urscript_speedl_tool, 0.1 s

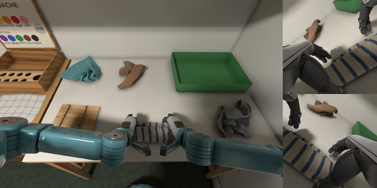R 108 555 232, -15 99 7, -1 -7 100, 85, tips 15 -3 125, 21 97 126, 4 97 125. L -30 556 230, 15 99 7, 1 7 -100, 85, tips 15 3 124, 22 -97 126, 4 -97 126. Base. Head 0 52. Camera 596, 0 78 62, 100 0 0

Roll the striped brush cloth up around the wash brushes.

speedl(in_tool([-0.005, 0.001, 0.037, 0.04, 0.00, 0.00]), a=5) # right
rq_move(29) # right
set_thumb([0.000, 0.000, 0.000]) # right
set_index([0.000, 0.000, 0.000]) # right
set_middle([0.000, 0.000, 0.000]) # right
speedl(in_tool([-0.006, -0.002, 0.042, -0.04, 0.00, -0.01]), a=5) # left
rq_move(30) # left
set_thumb([0.000, 0.000, 0.000]) # left
set_index([0.000, 0.000, 0.000]) # left
set_middle([0.000, 0.000, 0.000]) # left
set_base([0.000, 0.000, 0.00])
set_head([0.00, 0.00])
